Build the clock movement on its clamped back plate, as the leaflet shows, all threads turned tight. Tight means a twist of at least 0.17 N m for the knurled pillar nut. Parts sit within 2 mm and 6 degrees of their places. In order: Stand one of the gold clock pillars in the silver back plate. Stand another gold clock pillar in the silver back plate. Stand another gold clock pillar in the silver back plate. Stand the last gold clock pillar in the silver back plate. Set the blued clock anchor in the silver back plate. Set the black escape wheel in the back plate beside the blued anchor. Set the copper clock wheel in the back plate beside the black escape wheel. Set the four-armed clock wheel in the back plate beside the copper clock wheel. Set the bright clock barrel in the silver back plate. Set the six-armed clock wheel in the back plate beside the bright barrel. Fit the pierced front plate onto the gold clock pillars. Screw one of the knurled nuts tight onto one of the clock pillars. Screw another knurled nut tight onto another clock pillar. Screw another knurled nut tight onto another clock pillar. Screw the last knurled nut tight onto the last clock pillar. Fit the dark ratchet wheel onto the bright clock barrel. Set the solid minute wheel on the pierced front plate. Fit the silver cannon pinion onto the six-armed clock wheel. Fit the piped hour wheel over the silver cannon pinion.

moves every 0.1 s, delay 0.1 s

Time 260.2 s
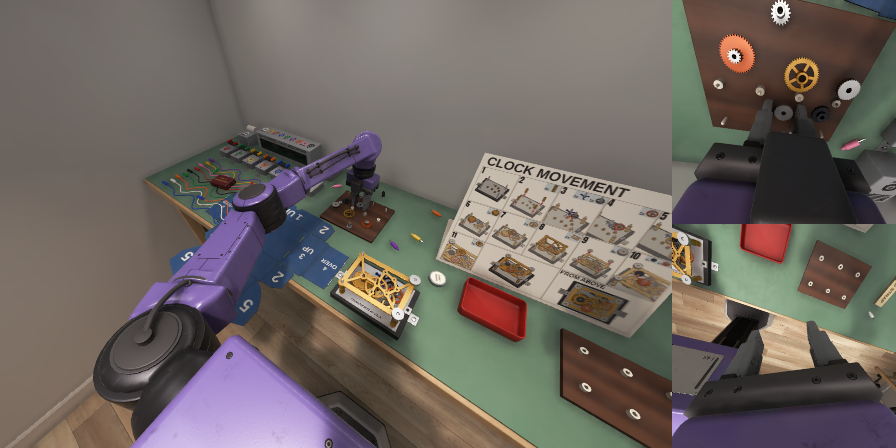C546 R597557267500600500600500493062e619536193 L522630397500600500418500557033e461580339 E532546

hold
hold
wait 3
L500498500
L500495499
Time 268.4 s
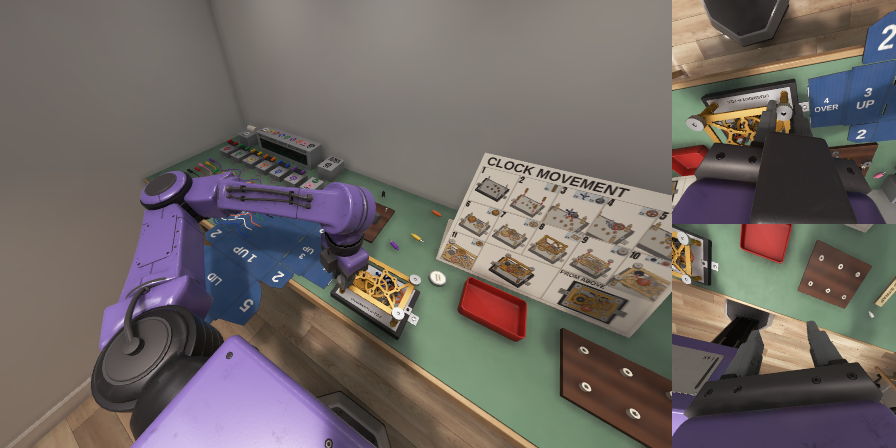C546 R597557267500600500600500493062e620536193 L506614316500600500446500584023e425570334 E532546

L501501500500569500500
L501501500500575499500e503519501
L501501500500577499500
L501500500500575499500
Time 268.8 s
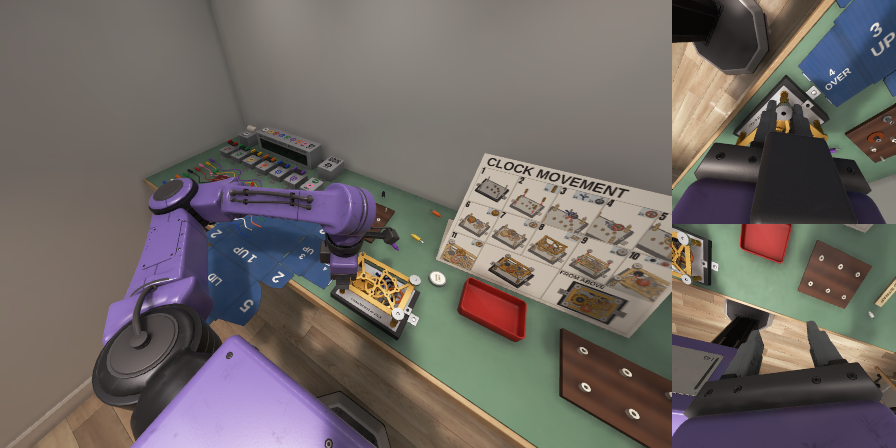C546 R597558267500600500600500493062e620536193 L506614316500600500514500599023e426575335 E532546

L501500500500567500500e505518501
L501501500500553500510e505520501
L501500500500521500508
L500500500500488500500
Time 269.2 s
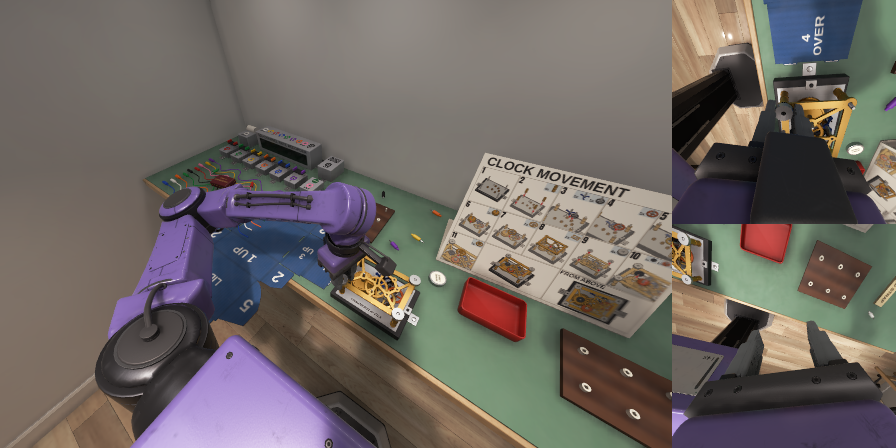C546 R597557267500600500600500493062e619536193 L506614316500600500580500561033e427581335 E532546

L500499500500457500500e496492500
L500500500500438500500
L500500500500428500500
L500500500500424500500e494482499
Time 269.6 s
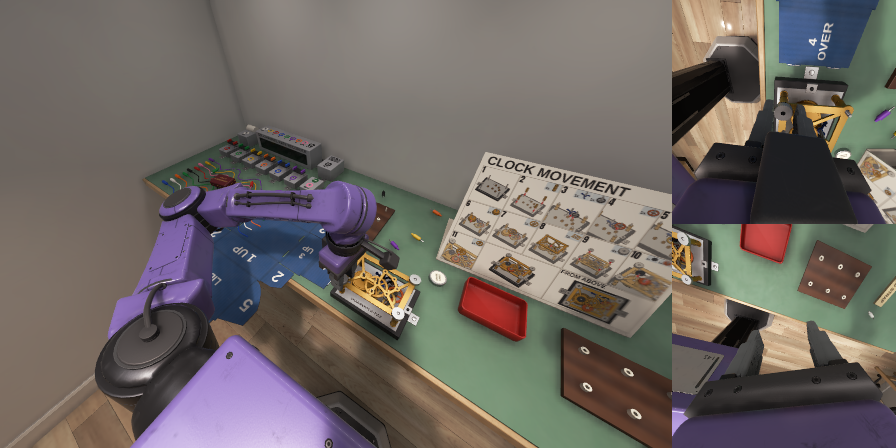C546 R597557267500600500600500493062e619536193 L506614316500600500557500582031e427579335 E532546

L500499500500423500500
L500499500500423500500
L500499500501423500500e496485499
L500499500501423500500
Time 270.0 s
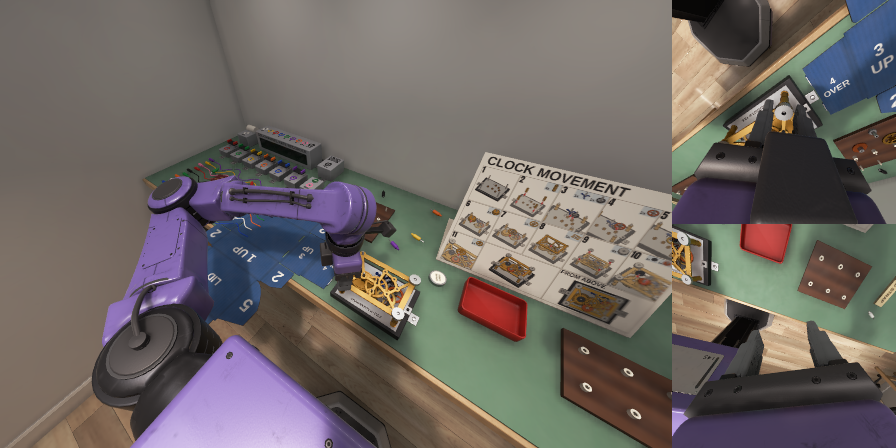C546 R597557267500600500600500493062e619536193 L506614316500600499474501596031e425573335 E532546

L500500500500423500500
L500500500500423500500
L500500500500423500500e498486498
L500499500500423500500
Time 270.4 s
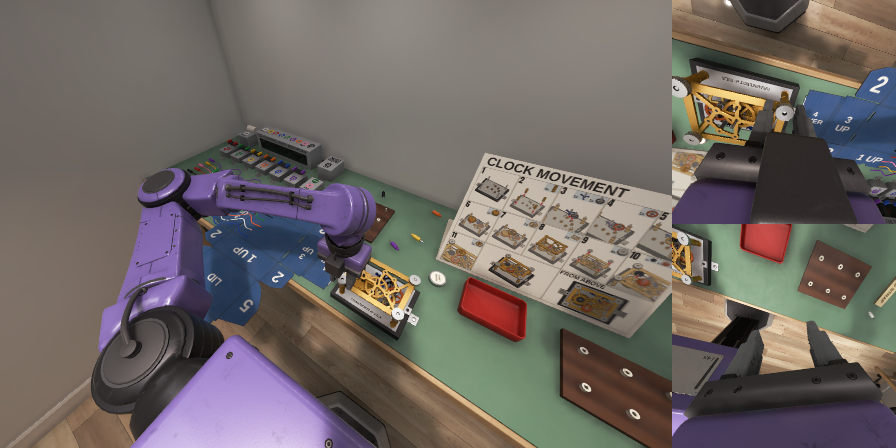C546 R597558267500600500600500493062e619536193 L506614316500600500409500541031e424568334 E532546

L500499500500423500500
L500499500500423500500e498485497
L500499500500423500500
L500500500500423500500
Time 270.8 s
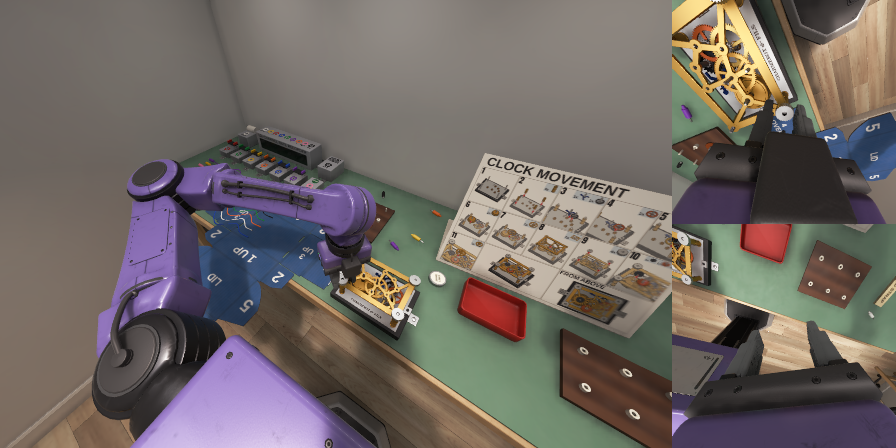C546 R597558267500600500600500493062e619536193 L506614316500600500411500455031e424563333 E532546

L500499500500423500500e499487497
L500500500500423500500
L500499500500424500500
L500500500500424500500e500485496
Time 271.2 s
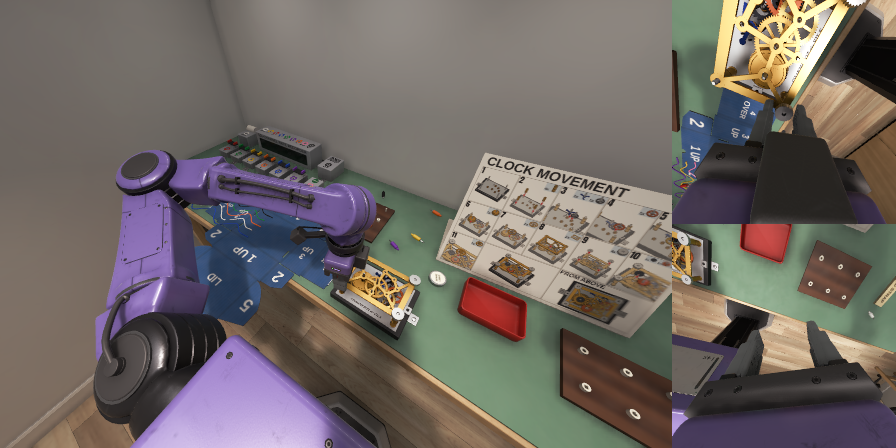C546 R597557267500600500600500493062e619536193 L506614316500600500468500405031e424558332 E532546

L500499500500423500500
L500500500500423500500
L499499500500423500500e500484494
L499499500500425500500
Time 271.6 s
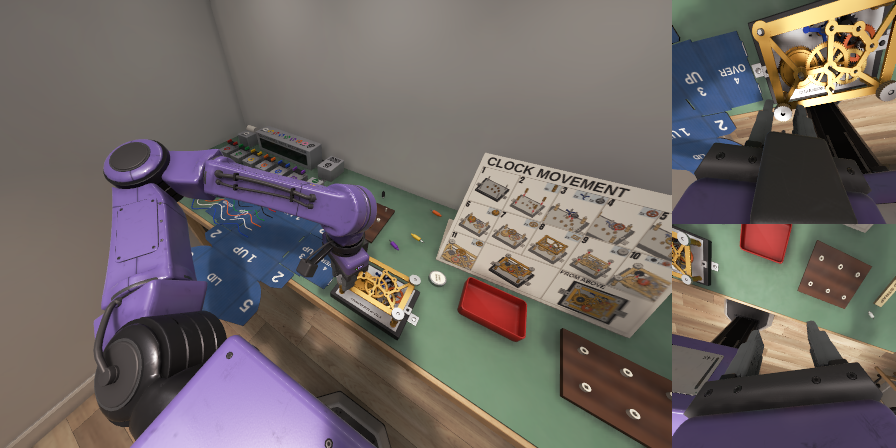C546 R597557267500600500600500493062e619536193 L506614316500600500562500421031e424552330 E532546

L500499500500433500500
L500500500500445500500e500488495
L500500500500464500500
hold
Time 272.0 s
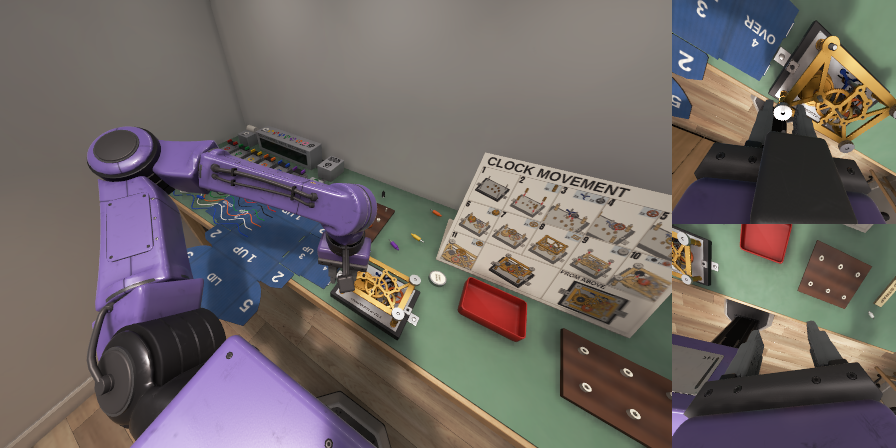C546 R597557267500600500600500493062e619536193 L506613316499600500598501481031e424547328 E532546

hold
hold
hold
L500500500500515500469
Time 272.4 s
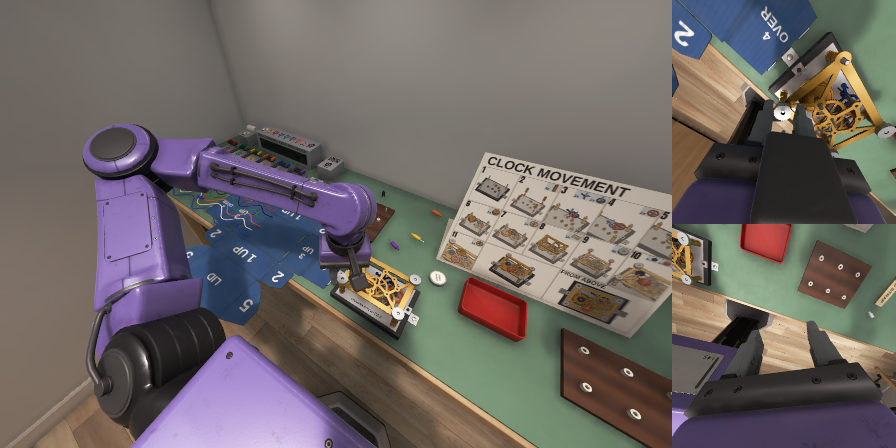C546 R597557267500600500600500493062e619536193 L506613316499600500600501505031e424546328 E532546

L499500500500531500500
L499500500499550499500e497515505
L500500500499564499500
L500500500499572499500
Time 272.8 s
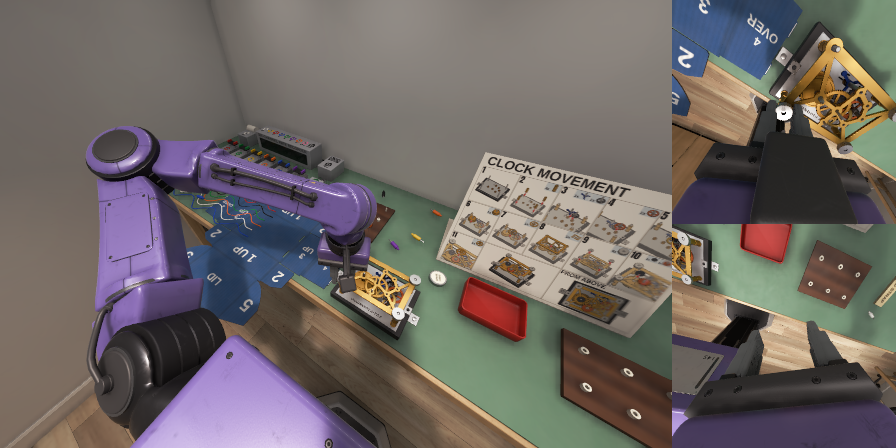C546 R597557267500600500600500493062e619536193 L506613316499600500597501477023e424547328 E532546

L500500500500575500500e499518507
L500500500500576500500
L500500500500576500500
L499500500499576500500e500515504
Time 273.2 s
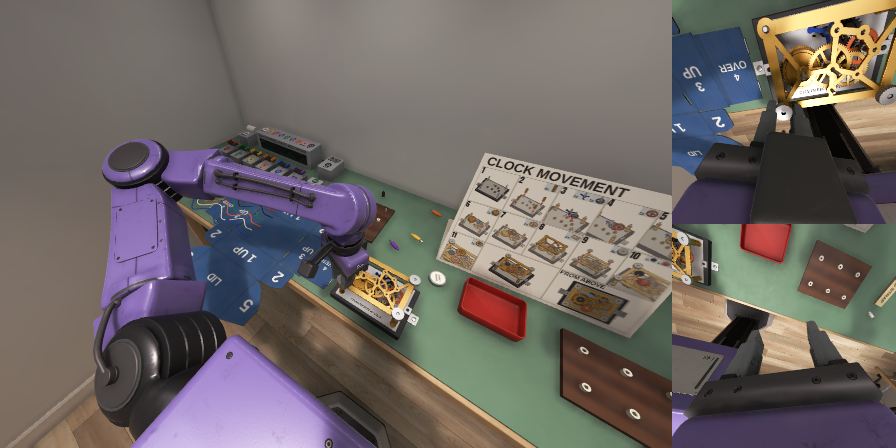C546 R597557267500600500600500493062e619536193 L506613316499600500548500412023e424554331 E532546

L499500500499576500500
L499500500499576500500e500516504
L499500500499576500500
L499500500499577500500e501517504
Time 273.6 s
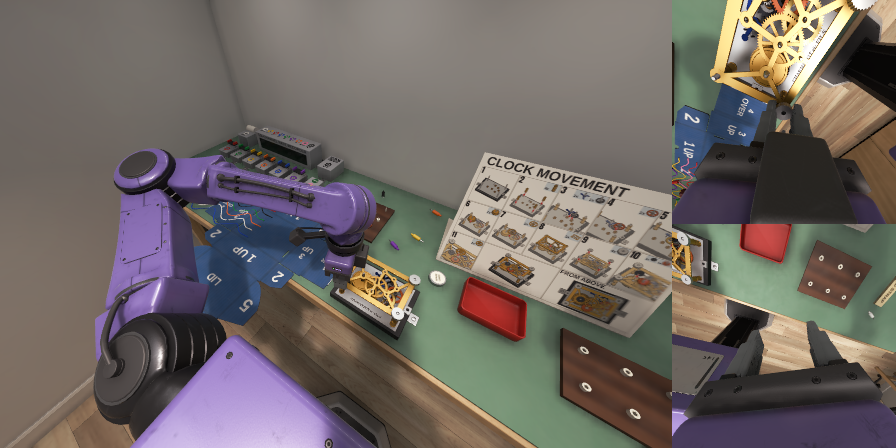C546 R597557267500600500600500493062e619536193 L506613316499600500463500407023e423558332 E532546

L499500500500577500500
L500500500500577500500
L500500500500576500500e503515503
L500500500500576500500
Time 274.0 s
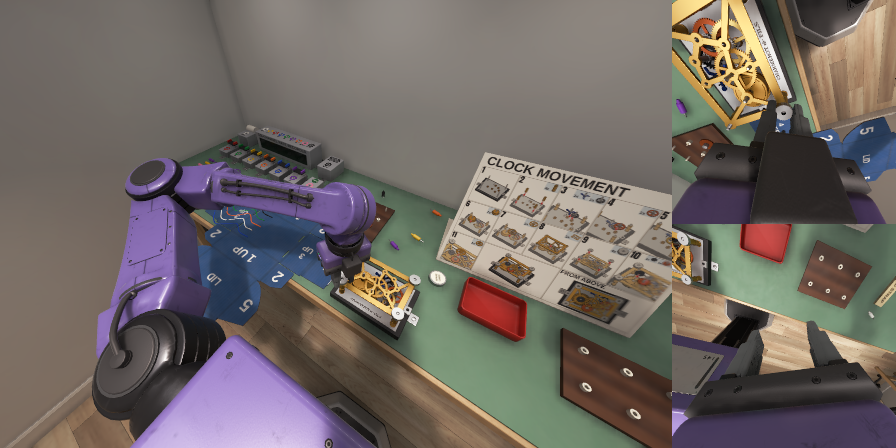C546 R597557267500600500600500493062e619536193 L506613316500600500405500470023e424563333 E532546

L500500501500576500500
L500500501500576500500e503516502
L500500500500576500500
L500500500500577500500e503520503
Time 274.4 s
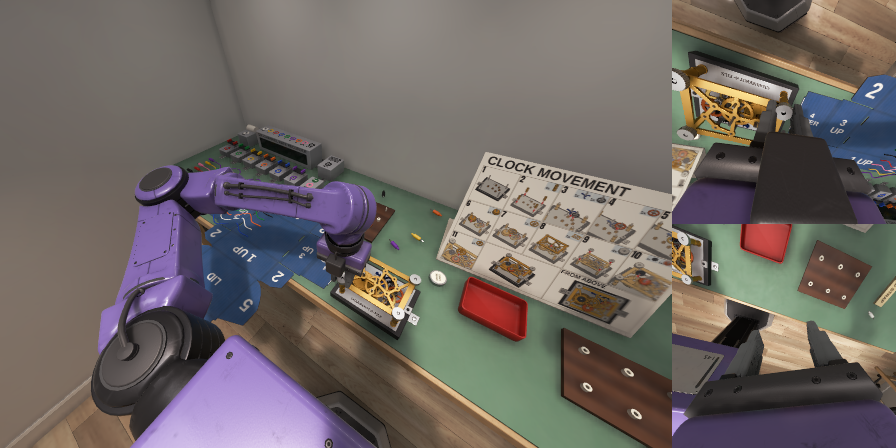C546 R597557267500600500600500493062e619536193 L506613316500600500416500554023e425568334 E532546

L500500500500577500500
L500500500500577500500
L500500500500576500500e503518501
L500500500500576500500
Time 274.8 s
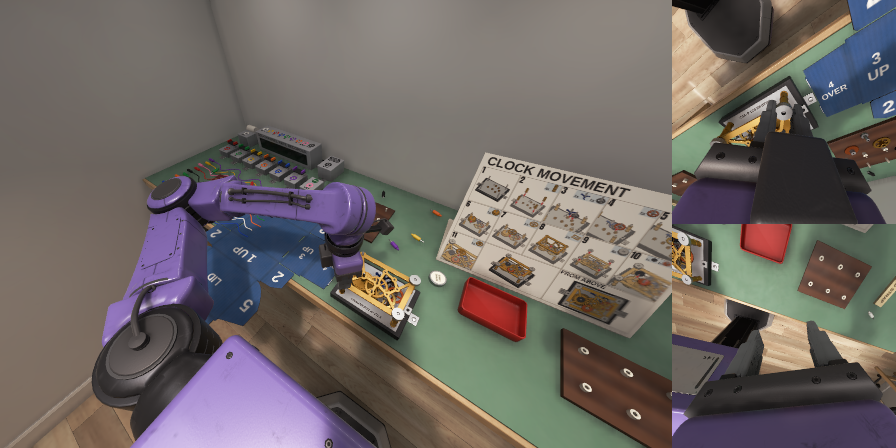C546 R597557267500600500600500493062e619536193 L506614316500600500488500599023e426574335 E532546

L500500500500575500500
L500500500500567500500e504517500
L500500500500552500510
L500500500500520500508
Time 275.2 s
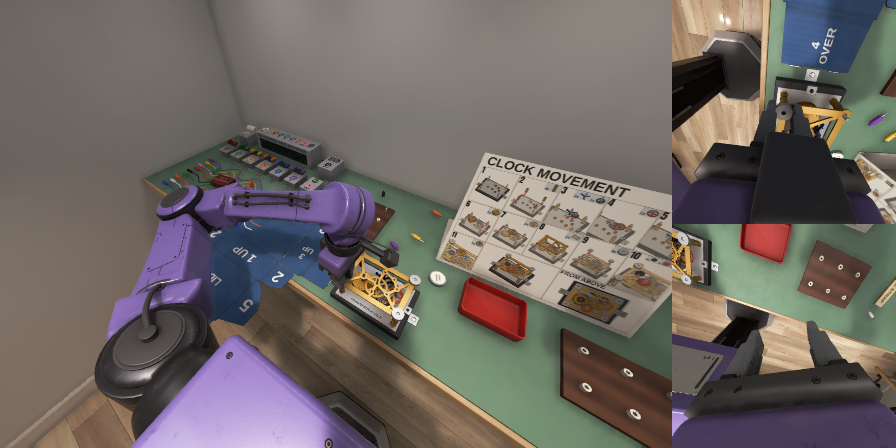C546 R597557267500600500600500493062e619536193 L506613316500600500559500580023e427580335 E532546

L500501500500488500500
L500501500500457500500e498489500
L500500500500438500500
L500499500500428500500e496484500
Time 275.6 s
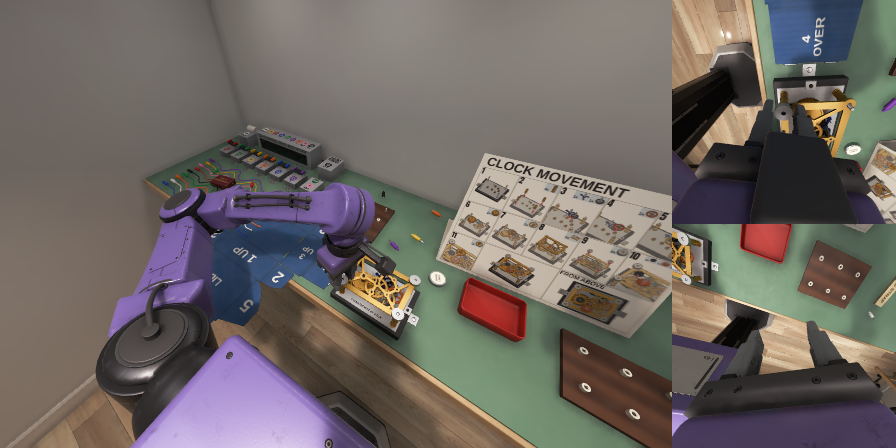C546 R597558267500600500600500493062e619536193 L506614316500600500569500573031e427580335 E532546

L500499500500425500500
L500500500500424500500
L500500500500424500500e496485499
L500500500500424499500
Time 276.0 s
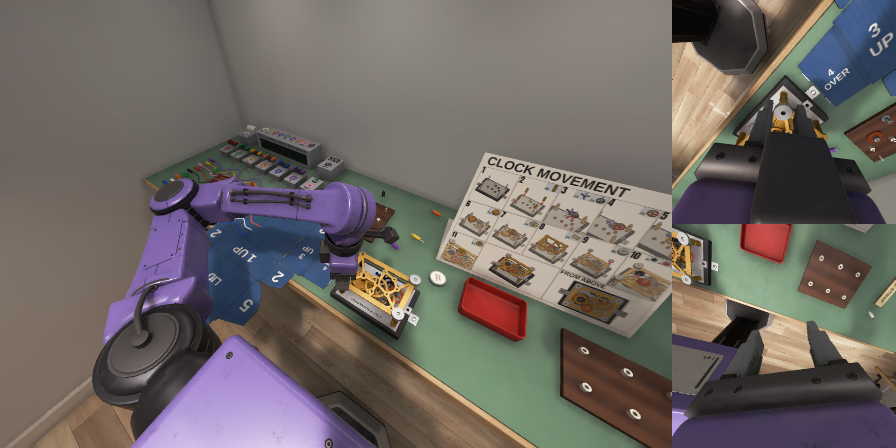C546 R597557267500600500600500493062e619536193 L506614316500600500492500600031e426574335 E532546

L500500500500424500500
L500500500500424500500
L500499500500423500500e498485498
L500499500500423500500
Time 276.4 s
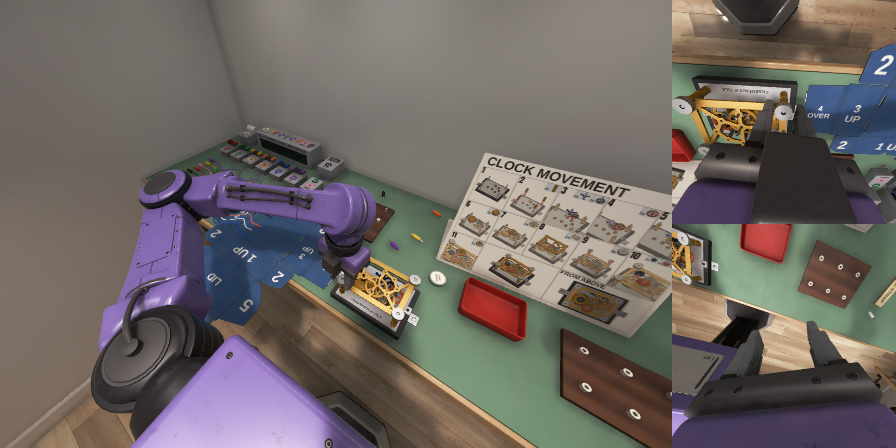C546 R597557267500600500600500493062e619536193 L506614316500600500418500558031e425569334 E532546

L500500499500423500500
L499500500500424500500e498487497
L500500500500424500500
L500500500500424500500
